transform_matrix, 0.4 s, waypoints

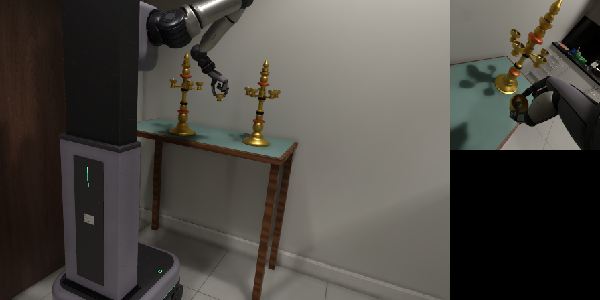R 395 -205 984, 27 7 -96, 27 -96 0, 20, tips 13 17 104, 12 61 105, 6 38 53, -9 36 47. Base. Camera -870 -750 1089, 90 35 -25, 39 -92 10
matrix: 0.925 0.271 0.266 0.395 0.261 -0.963 0.074 -0.205 0.276 0.001 -0.961 0.984; gripper: 0.020; thumb: 0.013 0.017 0.104; index: 0.012 0.061 0.105; middle: 0.006 0.038 0.053; ring: -0.009 0.036 0.047
base: 0.000 0.000 0.000

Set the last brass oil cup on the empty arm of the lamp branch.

matrix: 0.956 0.110 0.270 0.376 0.105 -0.994 0.035 -0.072 0.273 -0.005 -0.962 1.087; gripper: 0.005; thumb: 0.014 0.033 0.101; index: 0.015 0.044 0.101; middle: 0.006 0.037 0.053; ring: -0.009 0.037 0.047
